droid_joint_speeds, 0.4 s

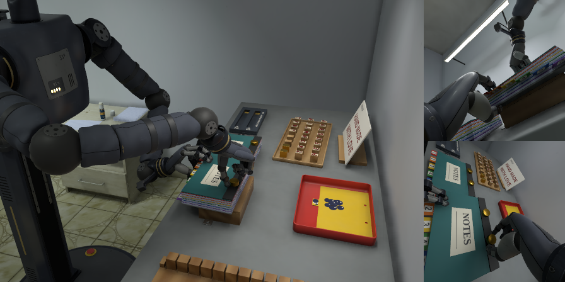R joints 76 21 -86 76 76 -50 2, 619 10 890, 0 -1 -100, 59 81 -1, 15, tips 15 25 124, 15 68 125, 7 43 72, -10 40 64, -22 40 57. L joints 29 33 -90 93 -87 -90 119, 501 117 848, 98 3 -19, -19 -1 -98, 34, tips 14 -23 124, 22 -73 125, 5 -72 124, -11 -43 56, -22 -42 51. Torso joints 685. Base. Camera 854 -807 1433, -30 84 -45, 94 33 -2

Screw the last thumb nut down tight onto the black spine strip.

[-0.08, -0.27, 0.33, -0.73, 0.91, -0.57, -2.06, 0.88, 0.000, 0.011, 0.000, 0.000, -0.010, 0.000, 0.000, -0.001, 0.004, 0.000, 0.000, 0.003, 0.000, 0.000, 0.000, 0.00, 0.00, 0.00, 0.00, 0.00, 0.00, 0.00, 0.80, 0.000, 0.000, 0.000, 0.000, 0.000, 0.000, 0.000, 0.000, 0.000, 0.000, 0.000, 0.000, 0.000, 0.000, 0.000, 0.000, 0.000, 0.000, 0.000]
